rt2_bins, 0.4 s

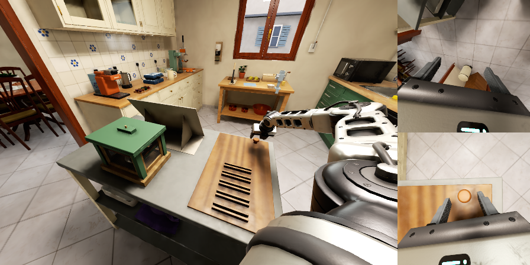R 388 -727 62, 35 -39 -85, -74 -67 0, 62. L 407 331 369, 36 11 -93, -85 45 -27, 102. Base. Head -39 34. Camera 109 -55 522, 65 -52 -56, -63 -78 0

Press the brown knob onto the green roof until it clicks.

0 133 121 106 128 128 128 111 128 128 128 128 128 128 20 128 128 128 128 128
